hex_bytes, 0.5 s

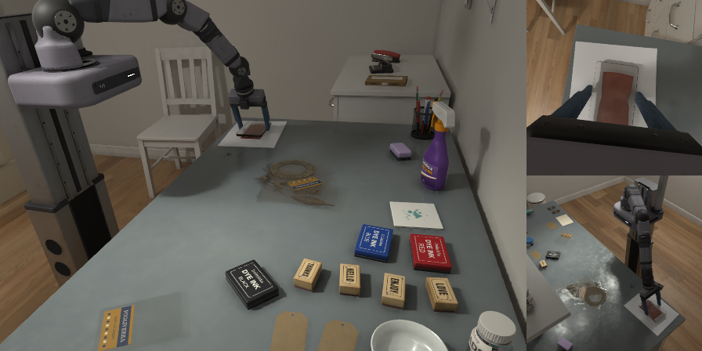R -67 504 1397, 11 92 36, 96 0 -29, 103. Camera 530, -3 46 89, 100 6 0

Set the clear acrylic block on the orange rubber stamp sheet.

7E08098538087FC7F350C
